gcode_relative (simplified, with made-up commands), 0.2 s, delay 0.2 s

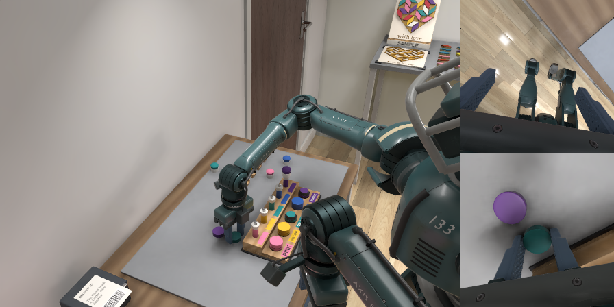R 458 -309 22, 0 0 -100, -80 -60 0, 36. L 376 153 287, 0 0 -100, 0 -100 0, 110. Base. Camera 556 577 913, -9 -82 -56, -99 12 -3

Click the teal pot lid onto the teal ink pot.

T1 G91 G1 X0.0 Y0.1 Z15.0 A0.0 B0.0 C0.0 S0.0
